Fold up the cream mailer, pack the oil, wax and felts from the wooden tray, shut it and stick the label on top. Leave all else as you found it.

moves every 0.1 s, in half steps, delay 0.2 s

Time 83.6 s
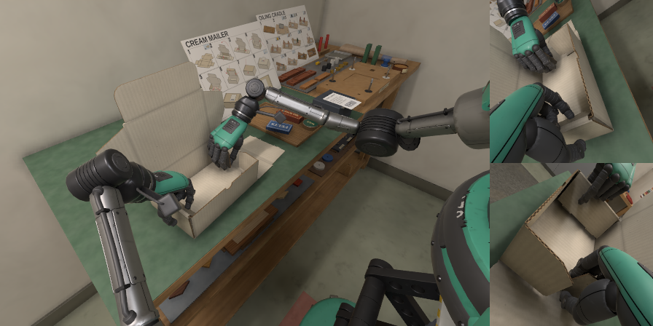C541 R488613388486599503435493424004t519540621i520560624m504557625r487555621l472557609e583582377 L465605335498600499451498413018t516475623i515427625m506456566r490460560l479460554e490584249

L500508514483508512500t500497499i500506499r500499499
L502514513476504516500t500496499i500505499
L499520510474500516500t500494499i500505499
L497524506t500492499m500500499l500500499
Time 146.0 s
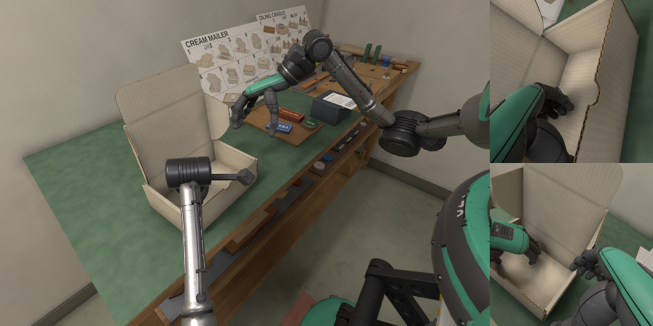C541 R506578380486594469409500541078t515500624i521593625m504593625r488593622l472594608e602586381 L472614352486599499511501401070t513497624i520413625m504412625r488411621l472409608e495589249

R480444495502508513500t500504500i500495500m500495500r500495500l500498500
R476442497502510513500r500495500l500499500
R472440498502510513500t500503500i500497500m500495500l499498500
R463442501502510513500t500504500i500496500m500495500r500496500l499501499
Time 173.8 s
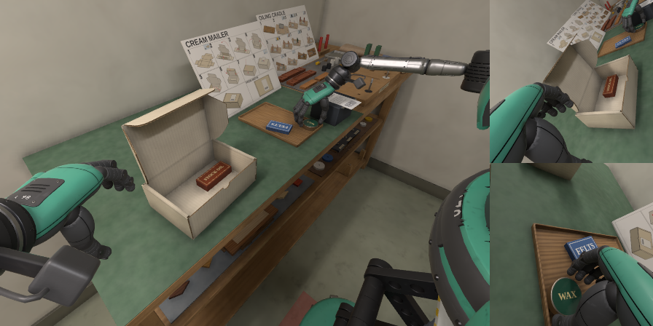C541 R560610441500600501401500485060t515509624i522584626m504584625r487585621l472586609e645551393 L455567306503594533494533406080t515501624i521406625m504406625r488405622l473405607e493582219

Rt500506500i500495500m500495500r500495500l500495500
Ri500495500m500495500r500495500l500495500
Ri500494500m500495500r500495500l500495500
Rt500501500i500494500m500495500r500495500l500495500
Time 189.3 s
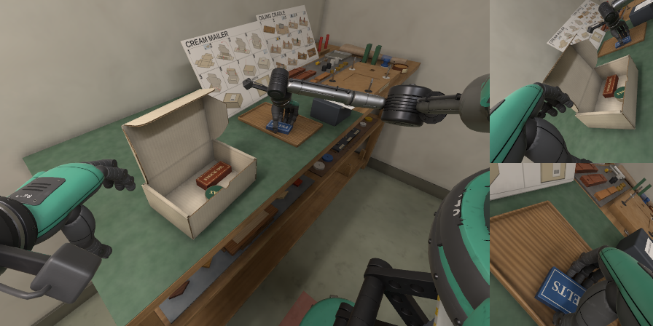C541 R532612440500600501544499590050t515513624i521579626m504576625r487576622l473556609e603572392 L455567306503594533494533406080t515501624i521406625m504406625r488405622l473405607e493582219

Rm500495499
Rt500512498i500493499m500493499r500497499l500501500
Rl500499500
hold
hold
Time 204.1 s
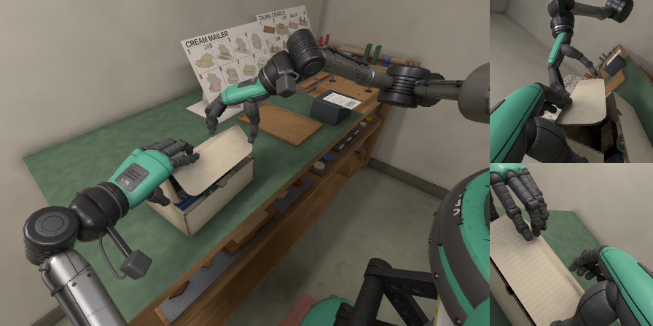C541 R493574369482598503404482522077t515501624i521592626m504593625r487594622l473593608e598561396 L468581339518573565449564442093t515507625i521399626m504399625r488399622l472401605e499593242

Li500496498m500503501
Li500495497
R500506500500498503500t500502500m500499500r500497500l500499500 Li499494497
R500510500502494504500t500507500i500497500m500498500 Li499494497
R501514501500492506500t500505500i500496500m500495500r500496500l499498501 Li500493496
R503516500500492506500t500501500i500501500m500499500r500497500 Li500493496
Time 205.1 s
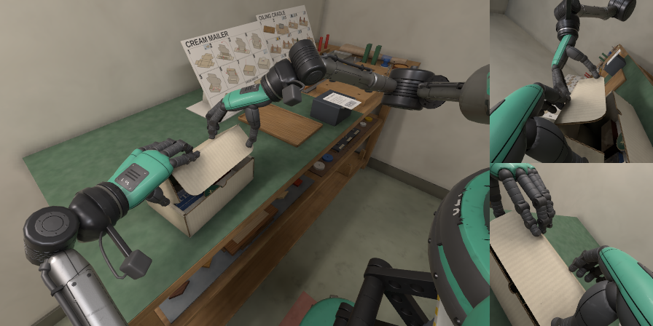C541 R493577369477597502404477516070t515506624i521591626m504590625r488588622l472589609e603563396 L468581339518574565449564442095t515507625i520394624m504399626r488399622l472401605e499593242

R499518510497476541500t500505500i500499500 Li500498499
R495516511496472540500t500509500i500496500m500499500r500498500l500498500 Lm499499500
R495512511497476530500t500510500i500495500m500498500
Rt500509500i500495500m500497500r500497500l500498500 Li500499499m500498500
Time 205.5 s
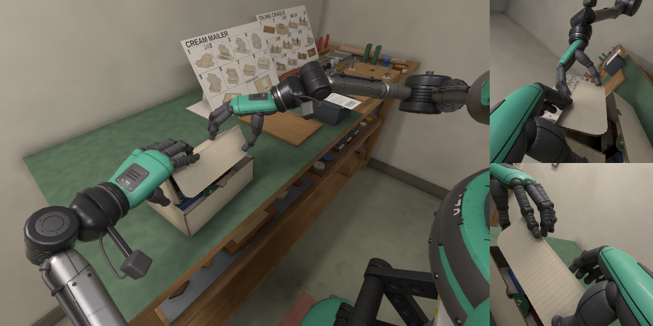C541 R492580370455589497411455502065t515508624i521589626m504588625r488585622l473586609e615566395 L468581339518574565449564442092t515507625i521399626m505401626r488399622l472401605e499593242

R500508500499494507500i500495500m500497500r500497500l500497500 L497492497
R503514497497492509500t499506499i500494500m500497500r500497500 L494474492
R507522496497492509500t499506499i500494500m500497500r500497500l500497500 L490462485493494499500t500496500i500498499m500504500r500505500l500502501
R510524495497494506500i500494500m500497500r500497500 L485462478480484498500
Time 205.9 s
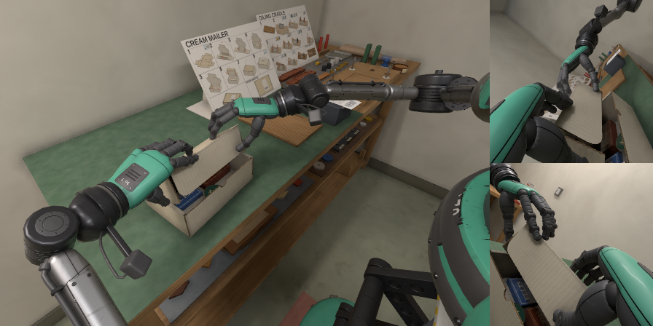C541 R491581371444582490418443493055t516516625i521586625m504585625r488582622l473583609e620565396 L468581338518574565449564442091t515507625i521403627m504399626r488399622l472401605e499593242

R511522494499494501500t499503500r500497500l500498500 L479466470466474498500t500492500i500503499m500509500r500509500l500506503
R508522494500494497500t499501500i500495500 L476470464456466497500t500491500i500503499m500510500r500505500l500507503
R507520496t499499500i500496500 L473472461450462497500t500490500i500504498m500511500r500508500l500511503
R504512496t499498500 L472474463450460497500t500490500i500506499m500512500r500511500
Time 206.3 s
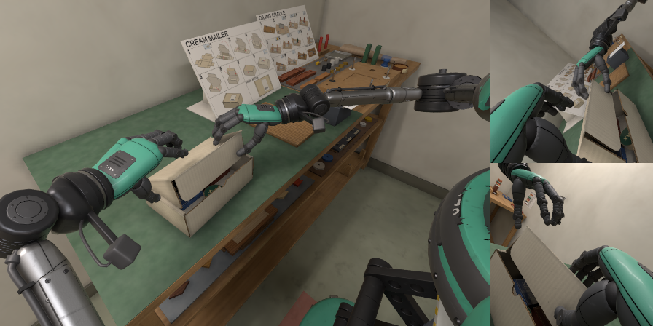C541 R493585370441579485421439490049t517519624i520585625m504581625r488578622l473580609e623564396 L465574334513582556456556429082t515502625i521405627m504404626r488405622l472404606e494589239

Ri501497500m500501500 L472474463450460497500t500491500i500509500m500512500r500512500l500510500
Rt498499500 L472474463450460497500t500491500i500511500m500512500r500512500l500511500
R500504500t498499500 L478480471460468498500t500491500i500510500m500506500r500505500l500504500
Ri500498500 L488490486t500493500i500510500m500504500r500505500l500504500
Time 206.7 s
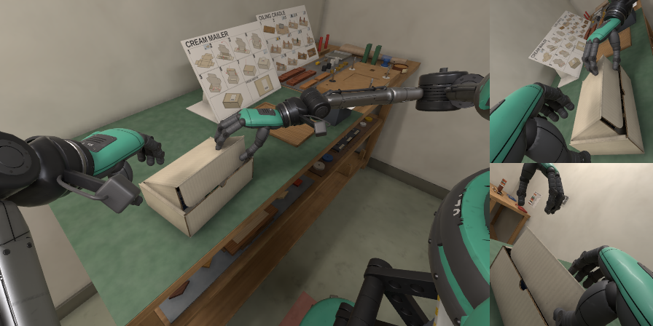C541 R494587369442580485421440489051t517517624i520585625m504581625r488577622l473580609e623564396 L459569325502596526480526406057t515489625i521413626m504420626r488418622l472417609e486578234

Rt498499500 L496500496494496500500t500498499i500502499m500503499r500504500
L500502500i500502500m500501500r500502500l500501500
Lt500499500i500503500m500501500r500501500l500501500
R503504497505506491500t498499500r500501500 Li500502500m500499500
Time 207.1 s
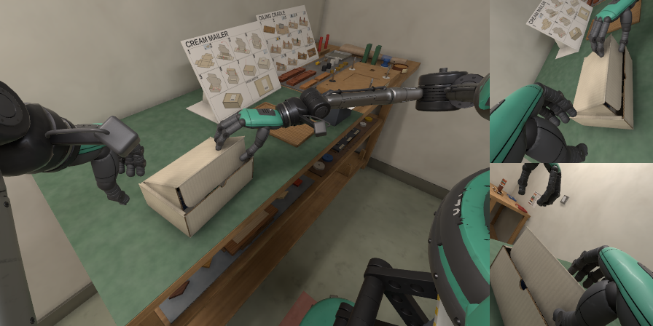C541 R494587369442580485420440489052t517516624i521585625m504582625r488577622l473580609e623564396 L455566320500600509494509401039t515480625i521425626m504427625r488426622l472424609e481572234

R508508494512520476500t498497500m500501500r500503500l500502500 Lt500498500i500501500m500501500
R513512495514526467500t498494500i501500500m500503500r500507500l500506500 Li500501500m499500500
R511516497512518470500t499494500m500504500r500508500l500508500
R511522497505506472500t500494500i500501500m500504500r500507500l500507500 Lm500499500
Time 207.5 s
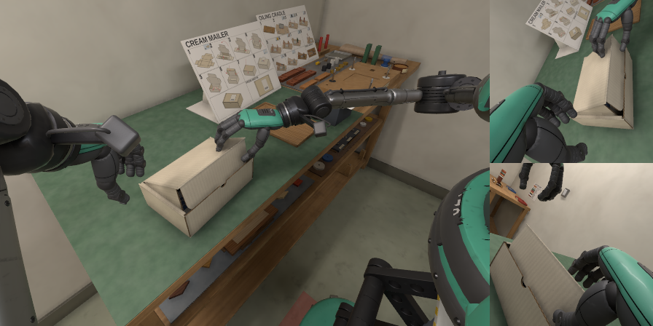C541 R495588369448585491416447491055t516514624i521585625m504582625r488578622l473580609e622567395 L456566321500600509494509401037t515480625i521427625m504428625r488426622l472425609e481572234

R513526495502500469500t500496500m500503500
R510528495502500472500t500497500i499500500m500502500r500503500l500502500
R507528496501500479500m500501500
R504532496501500484500
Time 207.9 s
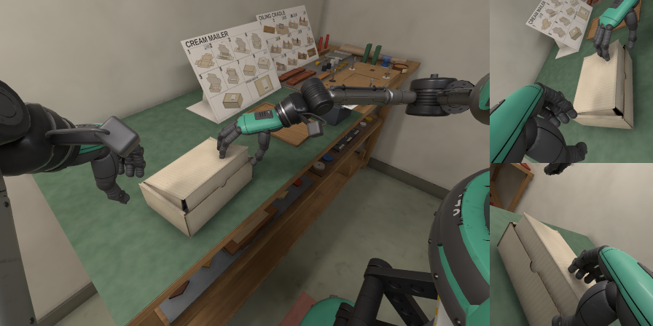C541 R498591368466594498406466497066t515507624i522588625m504588625r488587622l473589609e617567395 L456566320500600509494509401036t515479624i521428625m504427625r488426622l472425609e481572234

R503532497501498490500
R501526499501498493500m500498500
R501516499
Rm500497501
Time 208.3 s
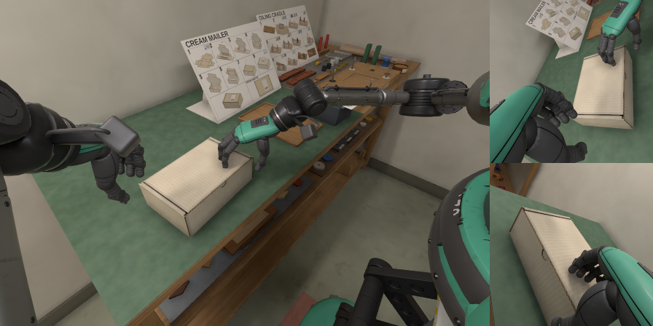C541 R499597367478597499403478496068t515506624i521588625m504590625r488589622l473591609e614568395 L456566321500600509494509401036t515479624i521428625m504427625r488426622l472425609e481572234

Rm500496501
Rm501495501
Rm501495502
Rm501494502
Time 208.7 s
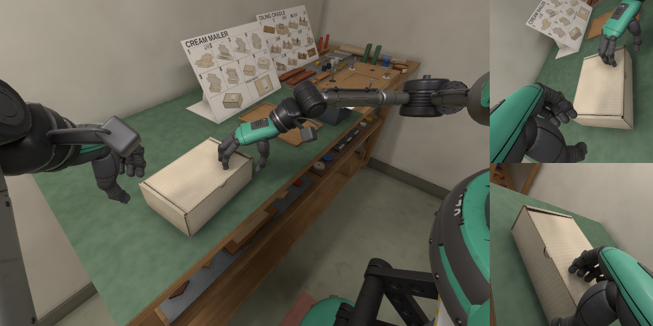C541 R499597367477597500403477496069t515506624i521588625m503591624r488589622l473591609e614568395 L456566320500600509494509401036t515479624i521428625m504427625r488426622l472425609e481572234

R501502501m501496501
R500480503498502496500m501495501
R498458517499506499500t500504500i500496500m500495500r500496500l500496501
R497438541500512506500t500502500i500498500m500500499
R499436562500520508500t500507500i500496500m500500499r500493500l500494500
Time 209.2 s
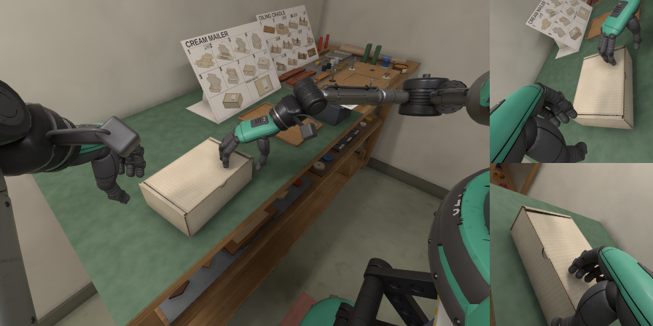C541 R499595368479598499402479497066t515506624i521588625m504587626r488589622l473590609e613568395 L455566321500600509494509401036t515479624i521428625m504427625r488426622l472425609e481572234

R498432575502524513500t500502500m500497500r500498500l500499500
R496432581500526514500t500504500i500495500m500491500r500495500l500497500e515470511
R494432582500526514500t500504500i500495500m500490500r500495500l500496500
R495446564500520511500t500504500i500495500m500495500r500495500
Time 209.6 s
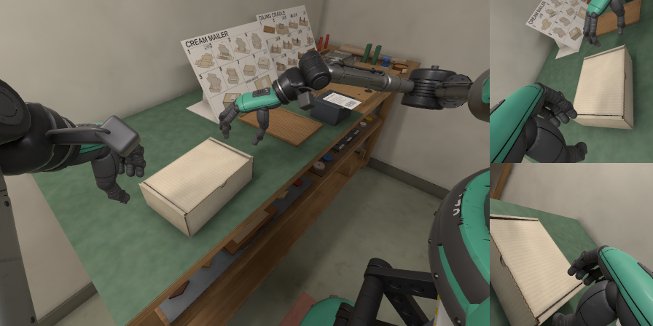C541 R499581381472596503405472510058t515511624i521583625m504584625r488583622l473585609e615563397 L456566321500600509494509401036t515479624i521428625m504427625r488426622l472425609e481572234

R497472533t500504500i500495500m500496500r500496500l499497500
Rt500504500m500498500l499497500
Rt500501500i500499500m500499500
R501504499t500506500i500497500m500498500
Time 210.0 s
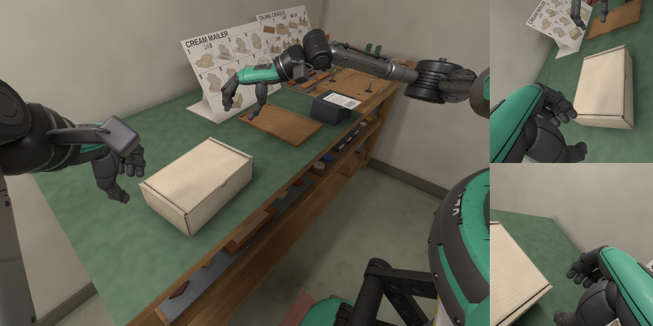C541 R498572392467594507408466521046t515516624i521577625m504576625r488577622l472580609e617559398 L456566321500600509494509401036t515479624i521428625m504427625r488426622l472425609e481572234

R509504522503504503500t500501500i500499500m499500500
R526504566506510508500t500506499i500497500m500499500
R541504593509514514500t500499500i500501500m500501500
R546504595508514515500
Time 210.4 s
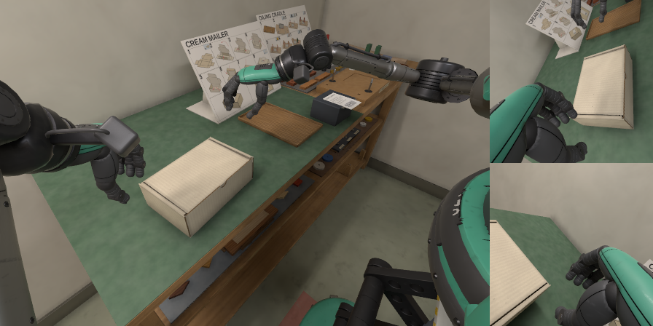C541 R499572395465593509409464522040t515519624i521574625m504575625r488576622l472578609e618559398 L455566320500600509494509401036t515479624i521428625m504427625r488426622l472425609e481572234

R552504582506514514500
R565506571507514512500
R581510562507514512500
R598510556507514512500
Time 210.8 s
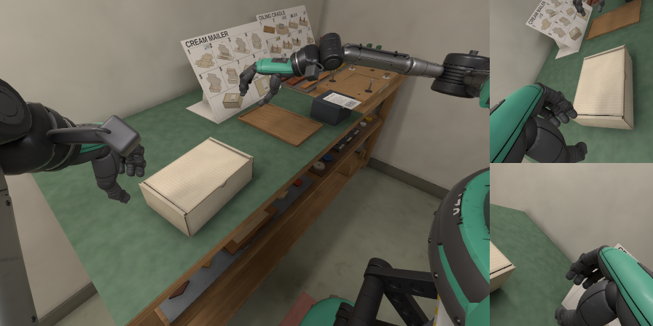C541 R509572413458589517416454529041t515519624i521575625m504575625r488576622l472578609e632555397 L456566321500600509494509401036t515479624i521428625m504427625r488426622l472425609e481572234

R609510547507514512500
R614510536507512512500e583380449
R614512527505510510500e576412440
R618508532503512511500
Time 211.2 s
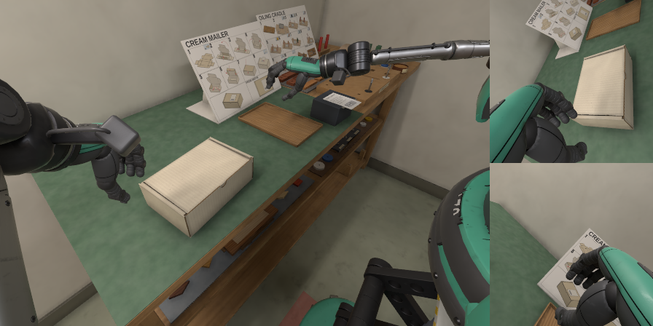C541 R529573425452583527423445533042t515519624i521575625m504575625r488576622l472578609e651537391 L456566321500600509493509401036t515479624i521428625m504427625r488426622l472425609e481572234

R618514532505512510500
R616512532506512511500
R614510530506512511500
R613510529506512511500
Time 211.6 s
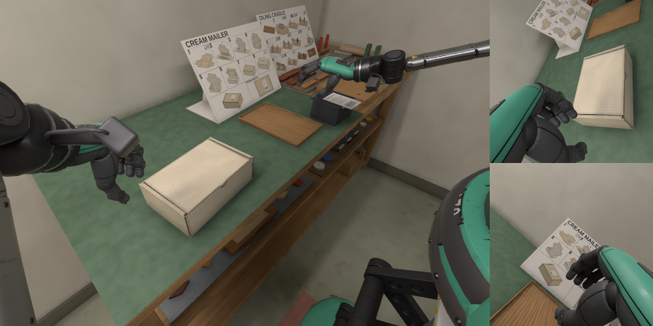C541 R553575431448578534430438536042t515519624i521575625m504575625r488576622l472578609e667526377 L455566321500600509494509401036t515479624i521428625m504427625r488426622l472425609e481571234

R614512530506512511500
R614512530506512511500
R614512530506512511500
R613514529506512511500e496598411
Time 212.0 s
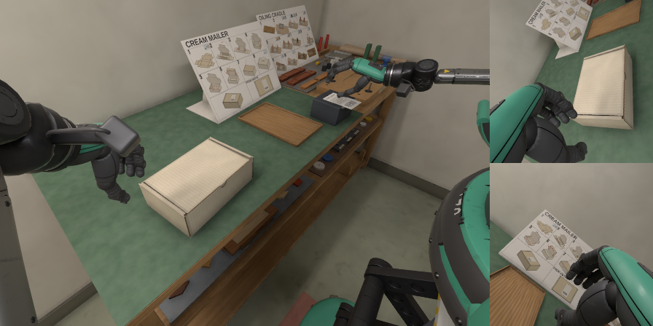C541 R576576437445572542439431539042t515519624i521575625m504575625r488576622l472578609e680543357 L456566321500600509493509401036t515479624i521428625m504427625r488426622l472425609e481571234

R601518524506512511500t500501500r500499500l500499500e486586424
R574526512506510511500t500506499i500497500m500499500e487554447
R550532503506508511500t500501500i501500500m500500501e500506470
R537536499506508511500t500501500i500498500m500498500r500498500l500498500e511476485
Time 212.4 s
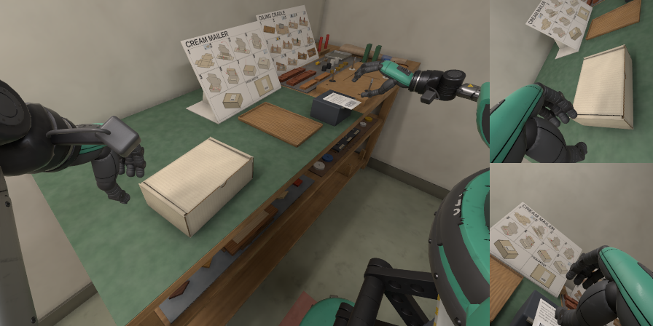C541 R598579441443566550448425541041t515519624i521575625m504575625r488575622l472578609e680563338 L456566321500600509494509401036t515479624i521428625m504427625r488426622l472425609e481572234

R530544495507510510500t500502500m500499500e514468491
R521548489507510510500t500507499i500496499m500498499e510478493
R517554488507512510500t500501500i500499500m500499500e507484496
R511540491506510508500t500497500m500499500e503492497
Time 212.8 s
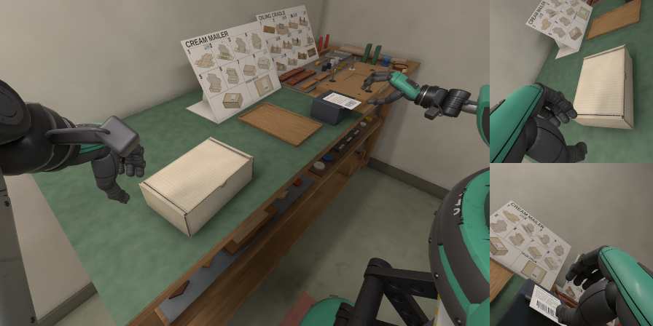C541 R605587441442559556457419540036t515523624i521573625m504574625r488574622l472576609e681562333 L456566321500600509494509401036t515479624i521428625m504427625r488426622l472425609e481571234

R506520497
hold
hold
hold
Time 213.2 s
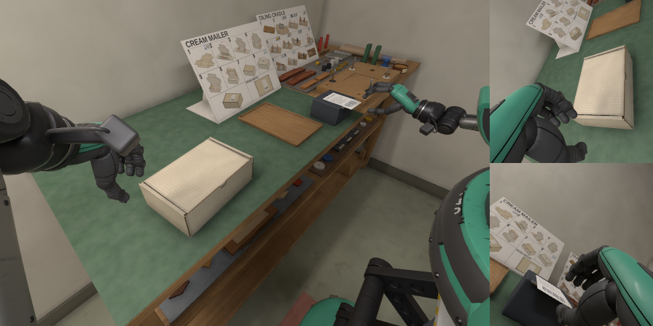C541 R607593439442554561462416539036t515522624i521572625m504573625r488573622l472576609e681561333 L456566321500600509494509401036t515479624i521428625m504427625r488426622l472425609e481571234

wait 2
R500500500
hold
R500500500
hold
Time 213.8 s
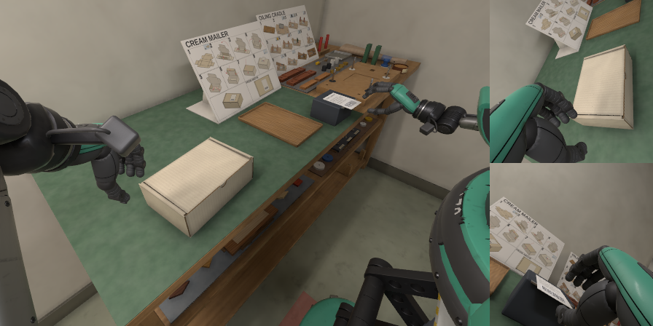C541 R606593439442555561462416539036t515521624i521572625m504573625r488573622l472576609e682561333 L456566321500600509494509401036t515479624i521428625m504427625r488426622l472425609e482571234

hold
R486514515t500502500i500498500m500497500r500497500l500497500
R475524529t500503500m500499500r500496500l500496500e491514538
R469526534t500501500m500498500r500498500l500499500e490510548
R471522531t500501500r500498500l500498500e490506546
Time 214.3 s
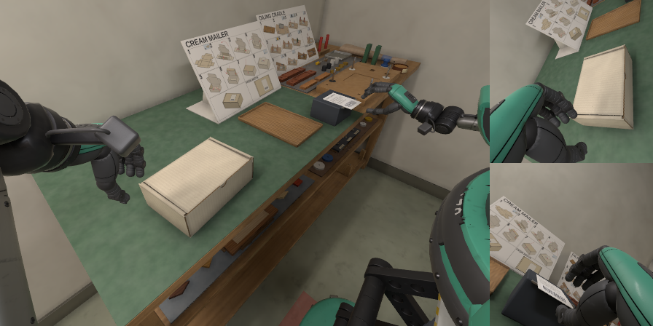C541 R605594441442554561462416539034t515522624i521571625m504571625r488572622l472574609e681561334 L456566320500600509494509401036t515479624i521428625m504427625r488426622l472425609e481571234

R474514528t500505499i500497499m500498499e490510534
R478510523t500499500i500501500m500501500e488514527
R488504513t500503500i500498500m500499500e493508513
Rt500499501i500500501e499502501
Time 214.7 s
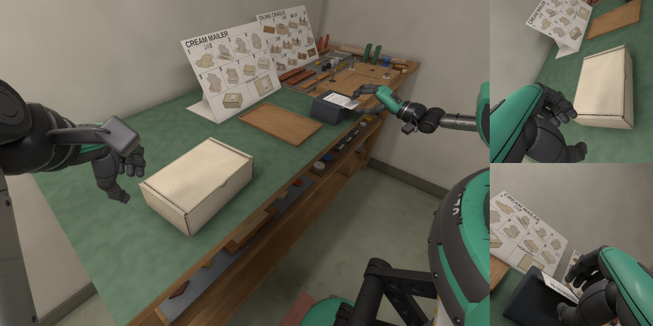C541 R599597447442554560462416539029t515526624i521569625m504570625r488569622l472572609e679564343 L456566321500600509494509401036t515479624i521428625m504427625r488426622l472425609e481572234

R500502500t500502500i500499500m500499500
Rt500508498i500496499m500498499r500495500l500495500
Rt500504500i500495500m500496500
Rr500494500l500495500
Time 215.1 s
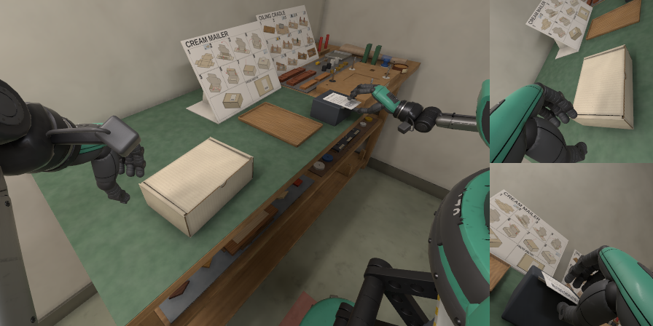C541 R598598449442555560462416539028t515526624i521569625m504569625r488569622l472571609e678565345 L456566321500600509494509401036t515479624i521428625m504427625r488426622l472425609e481572234

Rt500500502i500497501m500497501r500494500l500494500
Rt500502500i500495500m500496500r500495500l500494500
Rt500504500i500494500m500495500r500494500l500494500
Rt500505500i500494500m500495500r500494500l500494500
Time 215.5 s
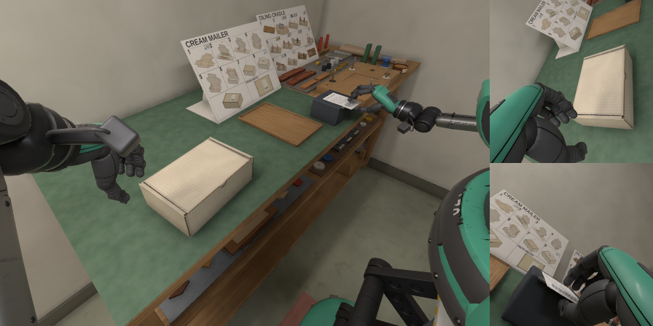C541 R598598449442555560462416539019t515530625i521563626m504565625r488561622l472563609e678565345 L456566321500600509494509401036t515479624i521428625m504427625r488426622l472425609e481572234

Ri500494500m500495500r500494500l500494500
Rt500504500i500494500m500495500r500495500l500494500
Rt500505500i500494500m500495500
Rt500505500m500495500
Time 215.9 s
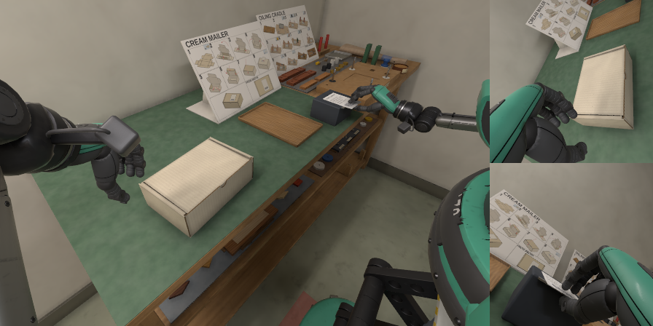C541 R598598449442555560462416539007t515535625i521556626m504558625r488553622l472556610e678565345 L456566321500600509494509401036t515479624i521428625m504427625r488426622l472425609e481572234

Rt500501500i500498499m500495500
R500504500t500504498i500494498m500500499r500498499l500497500
Rt501510497i499492498m500500499l500496500
Rt502516495i499492497m500499499r500498499
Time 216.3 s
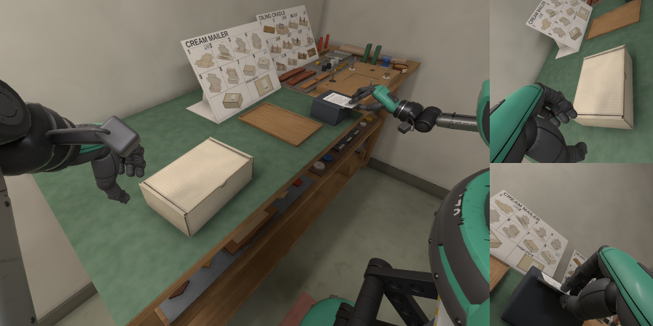C541 R598597448442554561462416539001t515536625i521552626m504553626r488552622l472552610e678565345 L456566320500600509494509401036t515479624i521428625m504427625r488426622l472425609e481572234

Rt502516495i499490497m500498499
Rt501513495i499488495m500497498r501497499
Rm500496498
Ri499489496m500497499
